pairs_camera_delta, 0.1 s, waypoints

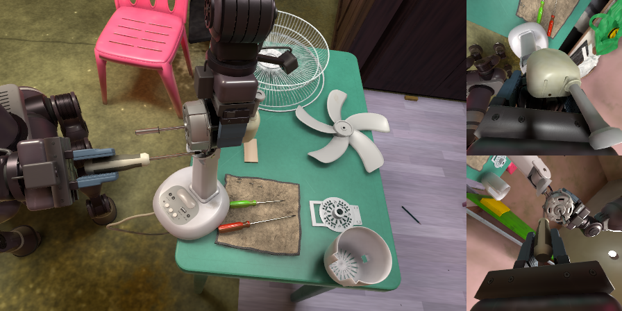R -187 14 449, 96 -13 26, -12 -99 -6, 25. L -17 -55 490, -14 70 70, 28 71 -65, 74. Camera 1447, 10 -51 -86

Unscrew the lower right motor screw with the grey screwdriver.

R: position x=+3 y=-4 z=+0 rotation rx=-17.8 ry=+3.4 rz=-4.9 grip=-25 | L: position x=-4 y=+0 z=-3 rotation rx=-0.1 ry=-0.6 rz=+0.9 grip=-9
